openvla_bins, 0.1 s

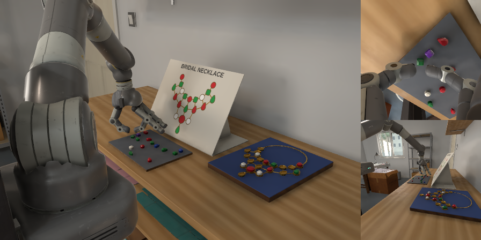R -187 45 1256, 10 93 35, 98 -3 -19, 15, tips 0 -20 158, 30 122 159, 0 18 160, -30 125 157. Camera 1324, -3 -93 -36

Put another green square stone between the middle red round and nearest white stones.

128 132 130 128 128 128 26 128 128 128 128 128 128 128 128 128 128 128 128
